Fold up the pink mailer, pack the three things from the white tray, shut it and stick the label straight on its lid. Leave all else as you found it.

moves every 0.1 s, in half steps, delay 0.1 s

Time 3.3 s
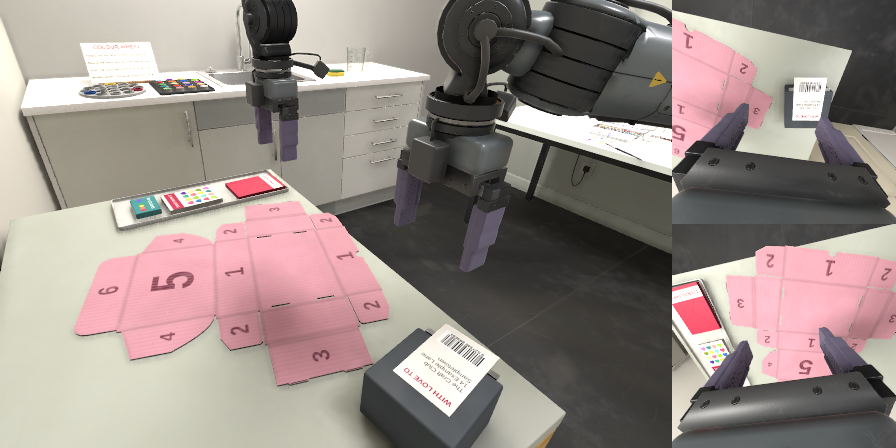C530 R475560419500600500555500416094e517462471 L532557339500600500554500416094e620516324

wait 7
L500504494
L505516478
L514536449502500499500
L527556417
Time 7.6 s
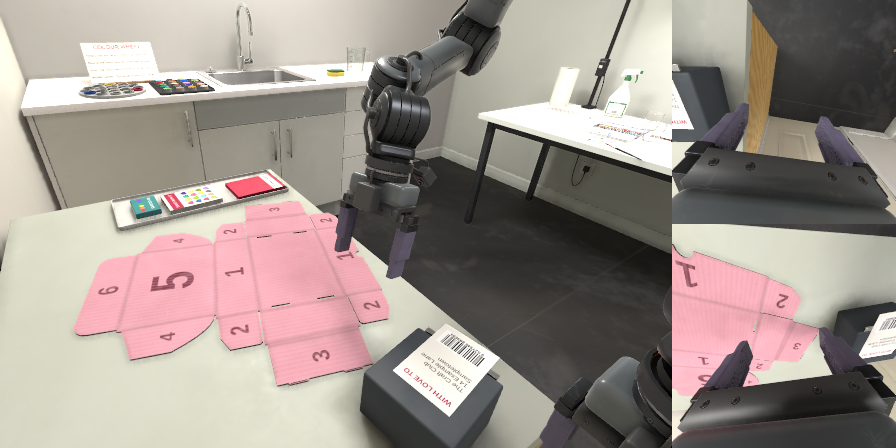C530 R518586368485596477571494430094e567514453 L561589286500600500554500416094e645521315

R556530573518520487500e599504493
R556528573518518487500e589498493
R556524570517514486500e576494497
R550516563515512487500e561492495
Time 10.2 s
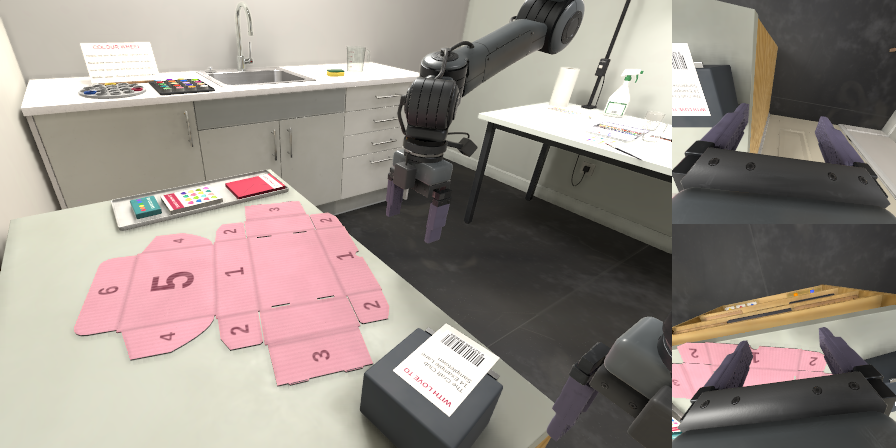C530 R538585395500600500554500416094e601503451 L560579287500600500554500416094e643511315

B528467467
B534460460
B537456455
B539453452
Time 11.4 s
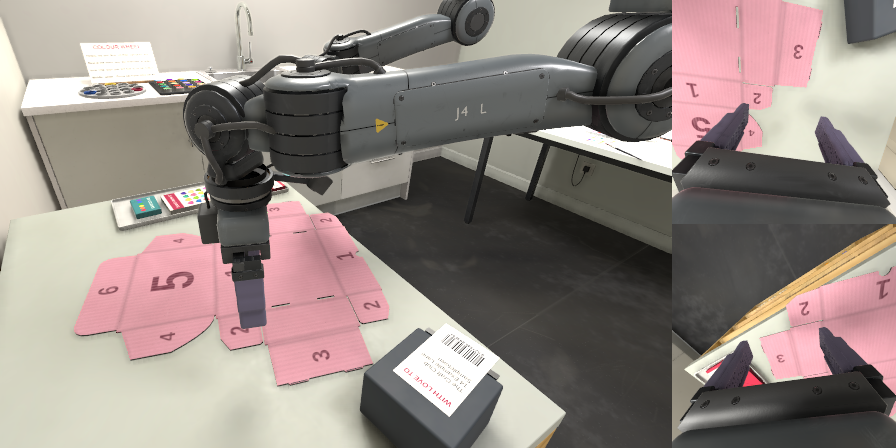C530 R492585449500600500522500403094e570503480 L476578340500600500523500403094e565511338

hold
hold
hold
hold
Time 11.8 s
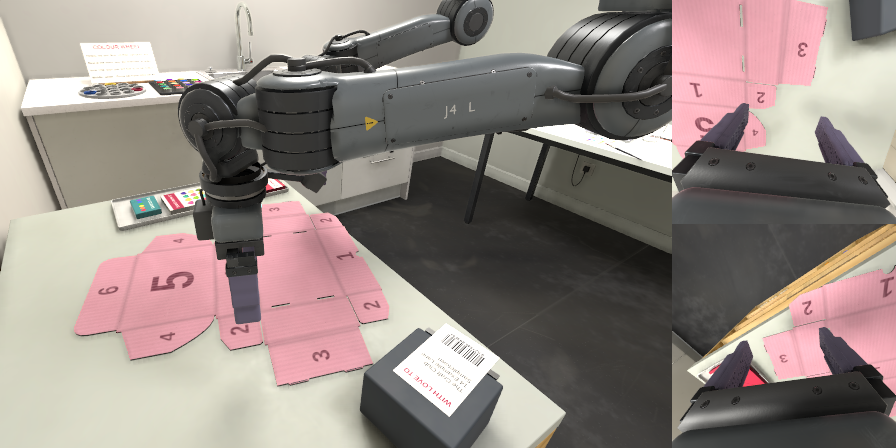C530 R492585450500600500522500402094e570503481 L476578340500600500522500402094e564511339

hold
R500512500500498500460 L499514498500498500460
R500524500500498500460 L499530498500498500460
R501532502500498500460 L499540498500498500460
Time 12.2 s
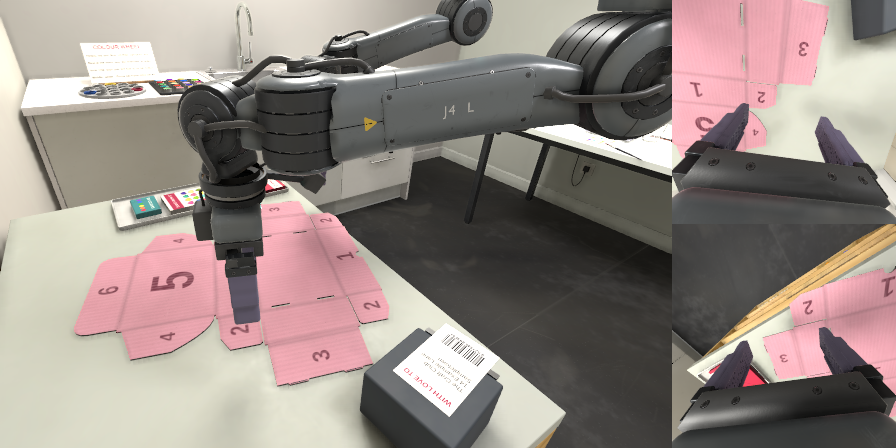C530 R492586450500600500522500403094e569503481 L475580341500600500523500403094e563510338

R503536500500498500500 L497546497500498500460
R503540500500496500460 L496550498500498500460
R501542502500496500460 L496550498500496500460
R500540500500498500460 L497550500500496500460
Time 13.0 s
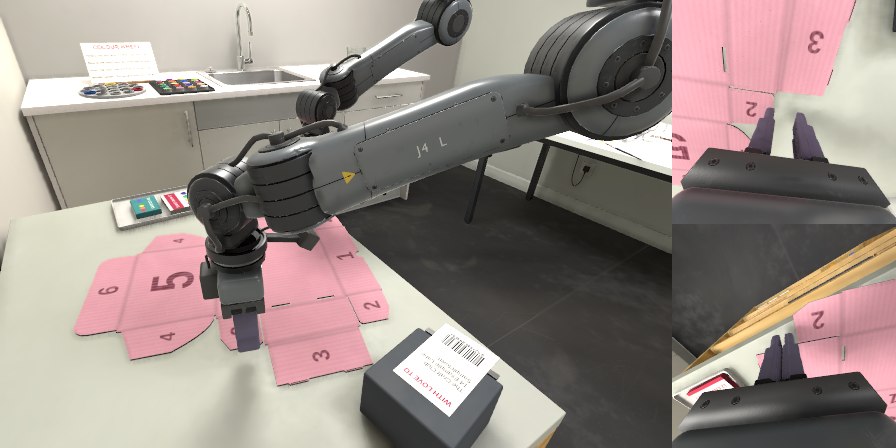C530 R492603450500600500526500403000e561504487 L474601340500600500526500404021e557510333

R498520501500496500500 L498528501500498500500
R500516500 L500522500500498500500
R502514499500498500500 L502516499500498500500
R502514499 L500514500
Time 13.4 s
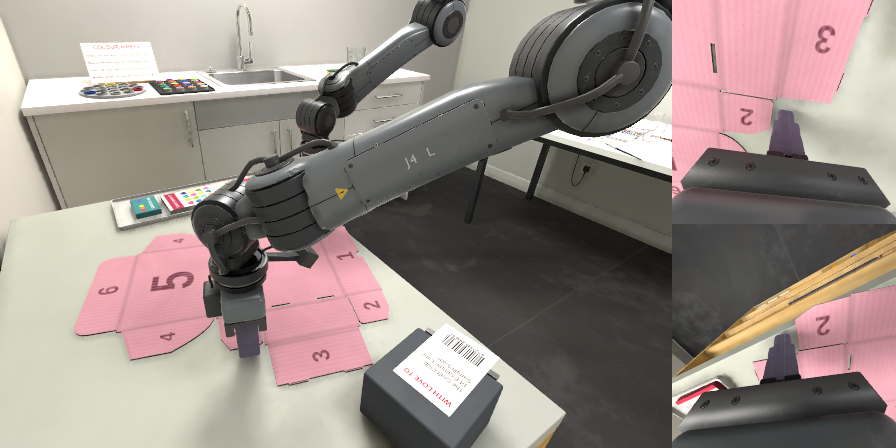C530 R492607450500600500528500404000e558505487 L474607340500600500528500404000e553509333

R500512500 L500514500
R500506500
hold
hold
R497500497 L501500502
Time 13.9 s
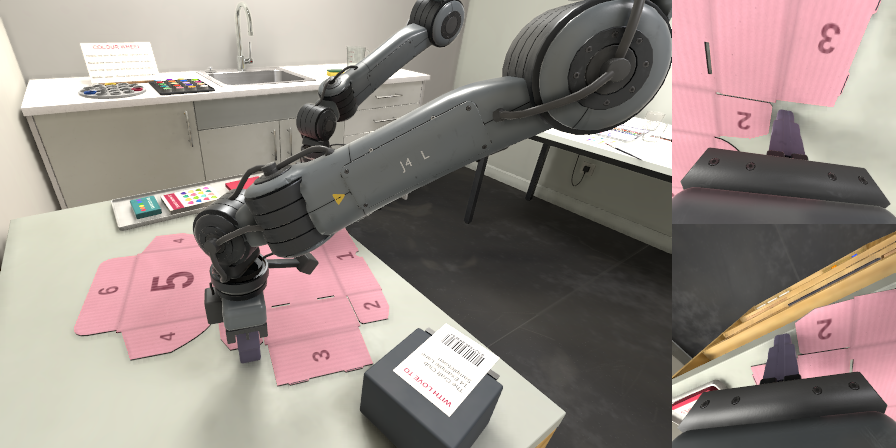C530 R492609450500600500529500404000e557505487 L474609340500600500528500404000e552509333

R495498494 L504498505500498500500
R493498488 L507498512
R493498485 L507498515
R493498485 L501500507500502500500
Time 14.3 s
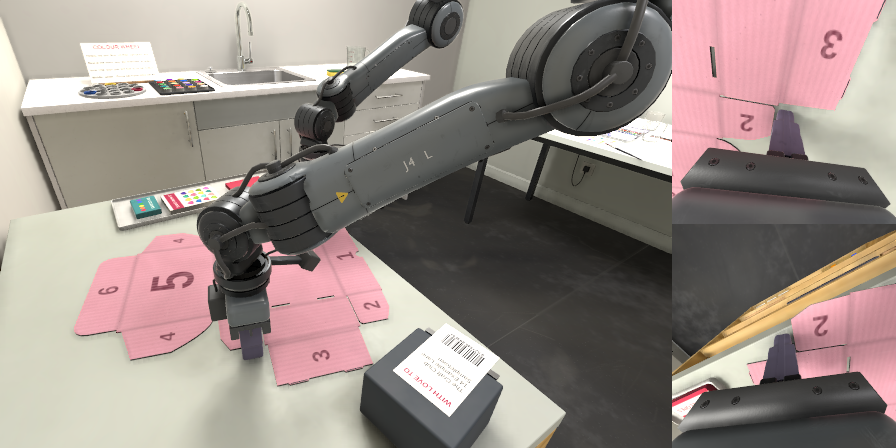C530 R491609449500600500529500404000e557505486 L475609342500600500529500404000e553509334

R493500488 L489500496
R491500486500502500500 L480498488500504500500
R490500485498504501500 L477498488500504500500
R491500486498504501500 L480498488
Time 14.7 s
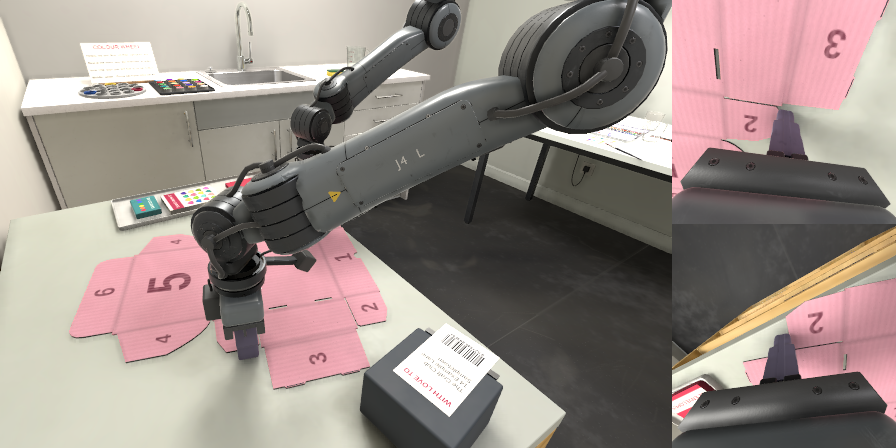C530 R490609446500600500527500404000e555506485 L473609341500600500527500404000e551509334

R492500491 L485500492500502500500
R500498500500502500500 L489500491
R504492507 L493492488
R496464514500500503500 L505464488500500503500
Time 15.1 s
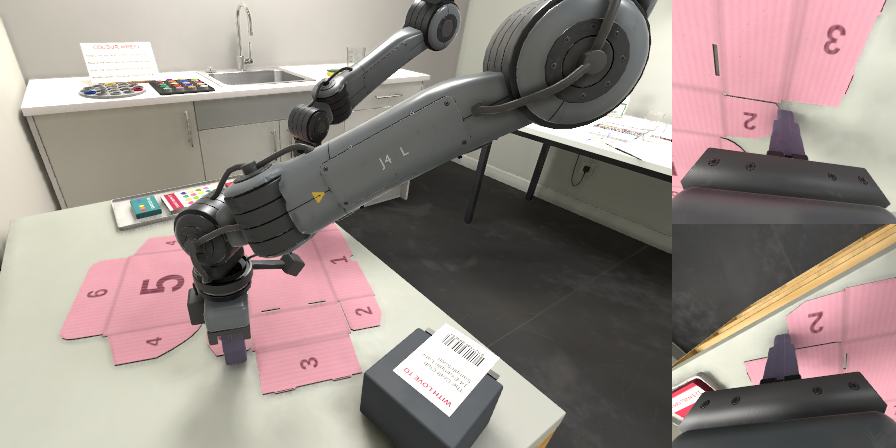C530 R489609445500600500526500403000e554506483 L469609338500600500526500403000e547508333

R476440515498500504500 L524438485500500506500
R448448528500500506500 L556448471498500507500
R421470540498500507500 L583470456498500507500
R408486549498500507500 L594488450498500507500
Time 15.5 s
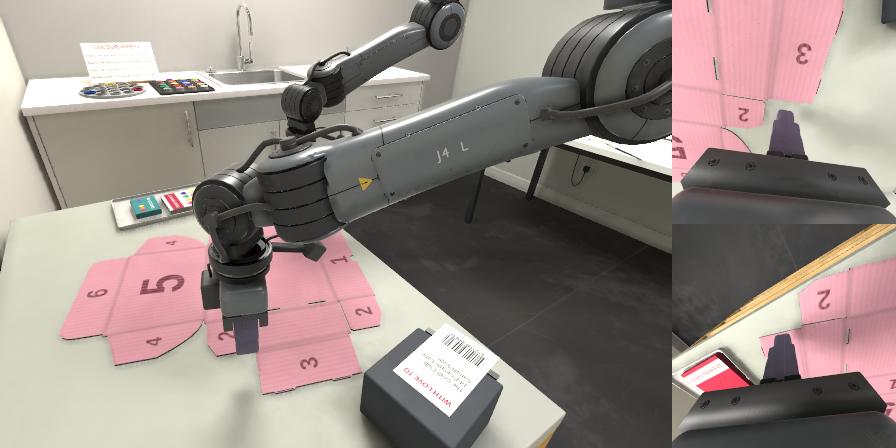C530 R480598450496600499526500403000e557506484 L478598333496600499526500403000e560510331

R411496549500500506500 L591498452498500507500
R429514536498500507500 L571516464497500505500
R451528523498500507500 L549530477498500504500
R476522512 L525522489500500503500
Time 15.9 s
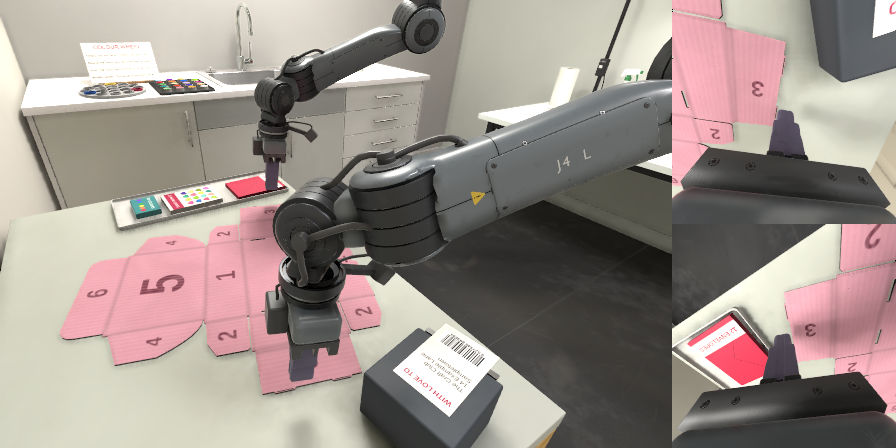C530 R463600458491600497526500403000e546508482 L495600325491600497526500403000e581508327

hold
L500500500
hold
hold
hold
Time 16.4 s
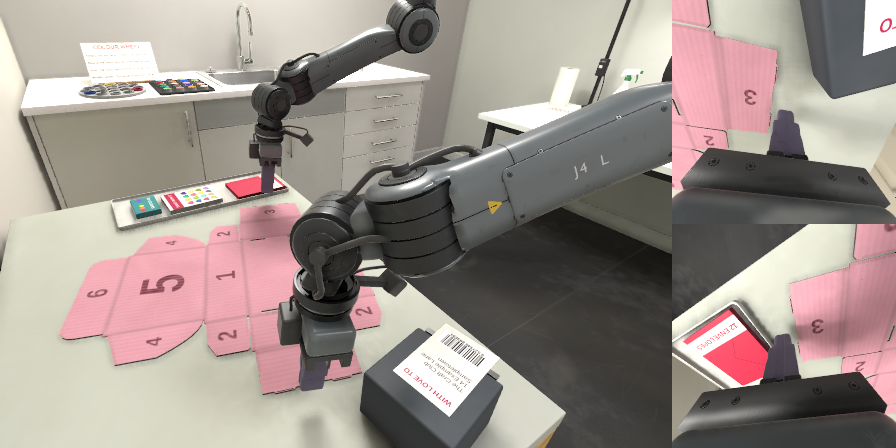C530 R461601459490599497526500403000e543508483 L497601324490599497526500403000e583508326

hold
hold
R502500499
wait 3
R499516498 L505516503
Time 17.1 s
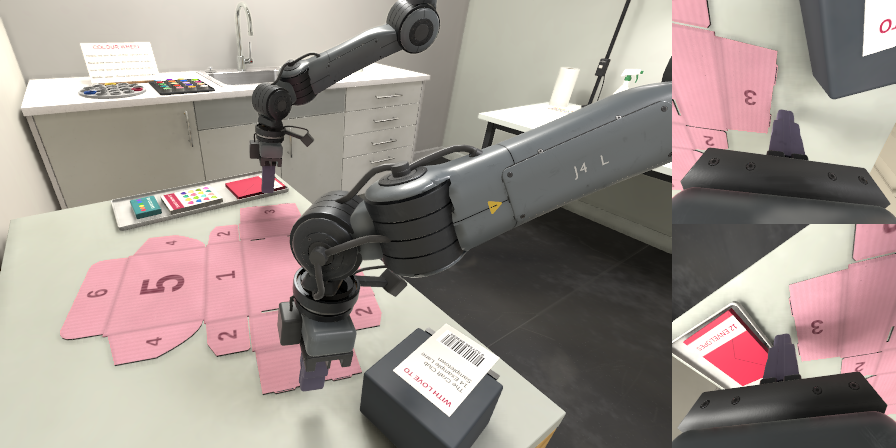C530 R462601459490599497526500403000e543508483 L497601324490599497526500403000e583508326

R499532498500498500500 L511532507500498500500
R499534496 L509534508
R501528492 L503528510
R502518490500498500500 L498518510
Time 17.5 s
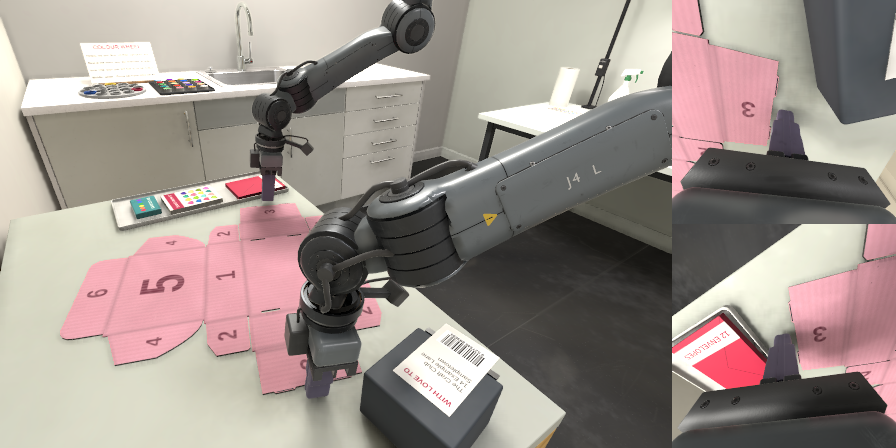C530 R461608458490599497526500404000e541508483 L499608325490599497527500404000e582508326

R504508489 L497508513
R503502487 L497502513
R504502486 L497502513
R504502489 L498502510
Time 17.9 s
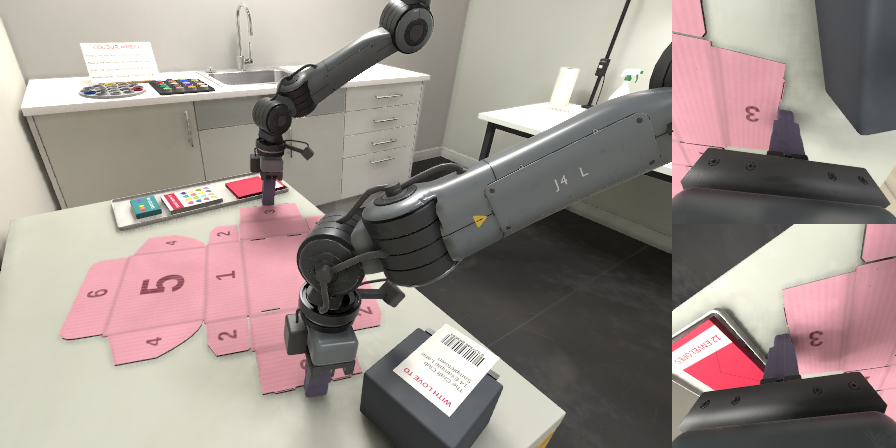C530 R462609457490599498527500404000e540508482 L498609327490599497527500404000e581508326

L499500508
R502498493 L499498508
R502494493 L499494508e502498496
R502488493 L496486508
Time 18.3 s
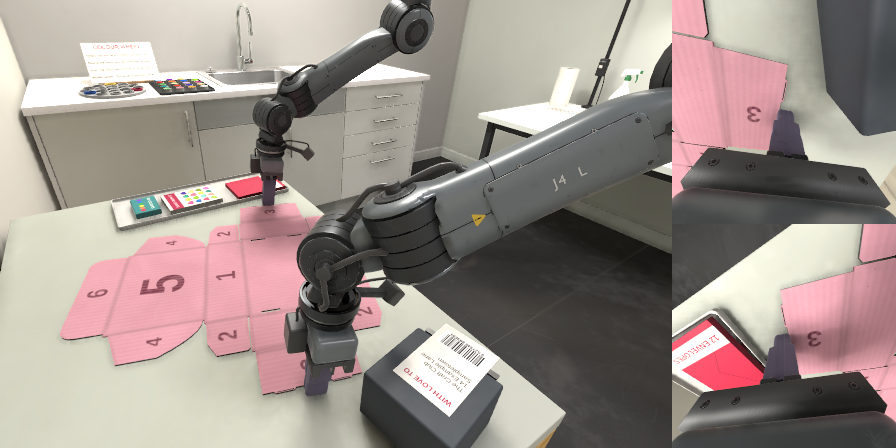C530 R462609456490599498527501404000e540508482 L498609328490599496527499404000e581508326

R502482490 L496480508
R504476489 L497476513
R506472485 L497472515
R507470481 L495470519
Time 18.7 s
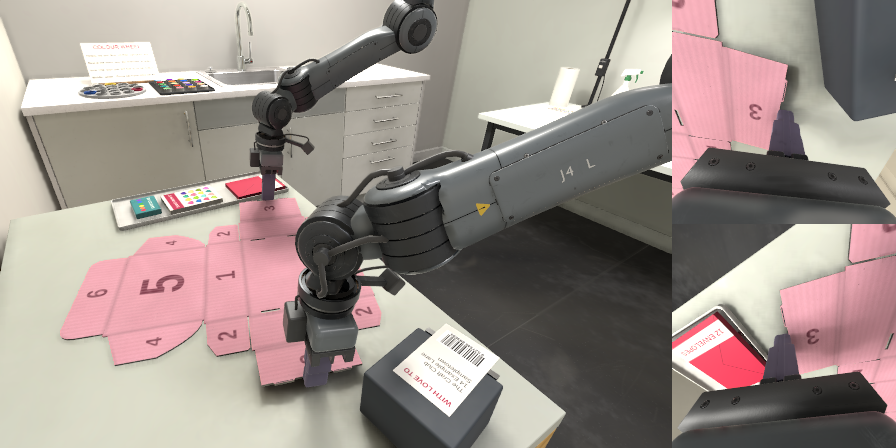C530 R462604456490599498527501404000e542508482 L498604328490599496527499404000e583508325

R506470476 L494470524
R508472472 L493472529
R507478474 L493478526
R502504499 L501502502
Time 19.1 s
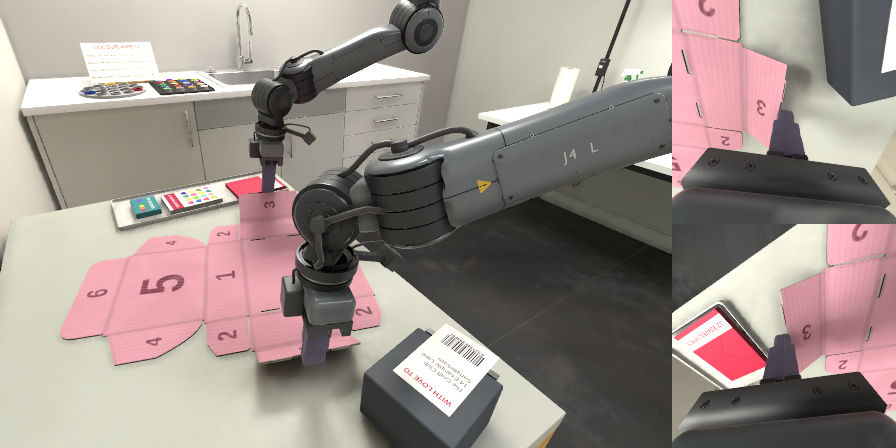C530 R463598452490599498527501404000e545508482 L497598332490599496527499404000e585508326

R488530526 L504528473
R467530523 L483530462
R443516504 L453516466501498502500
R428504477 L426504484
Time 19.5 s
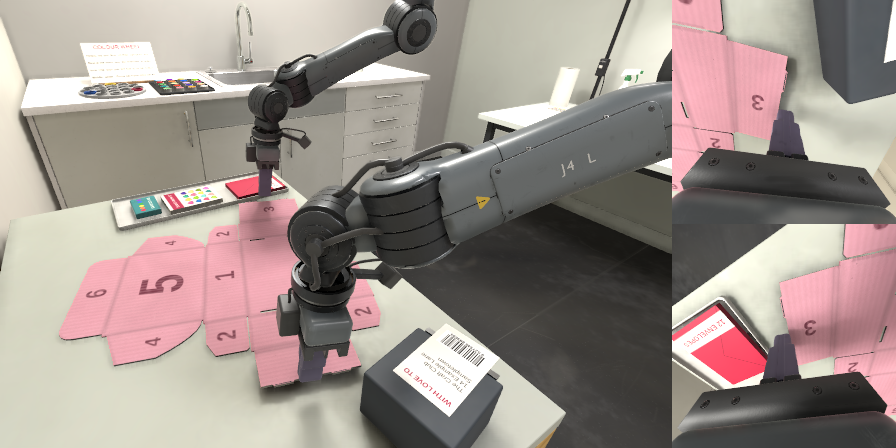C530 R459602455490599497527500404000e541508481 L495602326490599497527500404000e582508326

R430500457 L416500503
R443500438 L418500524
R458502428 L427502541
R473504434 L444504542
